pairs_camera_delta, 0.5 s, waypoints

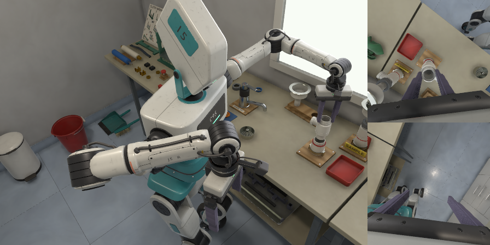R 113 225 785, 11 74 67, -53 61 -59, 128. L 621 -16 1271, 11 74 66, -98 -1 18, 44. Base. Camera 1133, -11 -74 -67

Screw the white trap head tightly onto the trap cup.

R: position x=+0 y=+0 z=+0 | L: position x=+2 y=+25 z=+19 rotation rx=-0.1 ry=-0.4 rz=-0.3 grip=-6 | base forward=+0 left=+0 turn_left=+0.0
